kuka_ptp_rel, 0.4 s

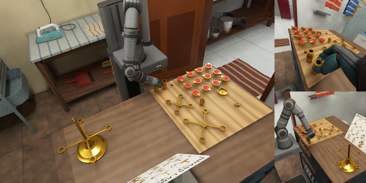R joints 0 23 -30 138 71 62 -114, 318 10 75, -29 39 -87, 81 59 0, 22, tips 13 22 104, 17 56 105, 3 56 105. Torso joints 592. Base. Camera 1013 -363 830, -66 24 -71, 44 89 -12

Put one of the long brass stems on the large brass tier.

PTP_REL {A1 2.45, A2 -2.79, A3 -3.70, A4 -5.75, A5 -2.55, A6 1.90, A7 10.32}
GRIP(7.2)
